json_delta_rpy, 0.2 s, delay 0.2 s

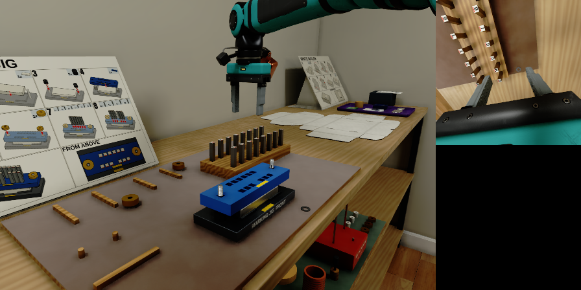R 723 -408 125, 0 0 -100, 100 -3 0, 68. Camera 288 272 258, 60 -75 -28, -79 -62 -1

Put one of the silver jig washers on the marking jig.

{"arm": {"position": {"x": 2.2, "y": -3.2, "z": -17.0}}}
